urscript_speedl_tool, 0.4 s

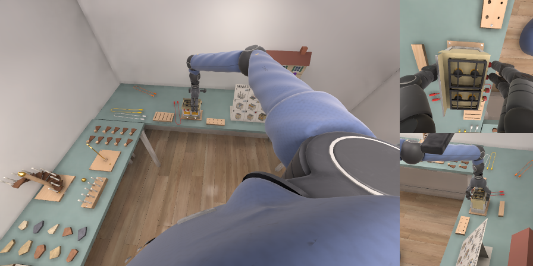R -37 808 911, 0 100 0, -10 0 -99, 110, tips 0 -68 177, 15 64 179, -15 64 179. Base. Camera 933, 0 80 61, 100 0 0

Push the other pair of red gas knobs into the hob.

speedl(in_tool([-0.001, 0.006, 0.000, 0.00, 0.00, 0.00]), a=5)
rq_move(44)
set_thumb([0.000, -0.012, -0.002])
set_index([0.000, 0.017, 0.000])
set_middle([0.000, 0.017, 0.000])
set_base([0.000, 0.000, 0.000])
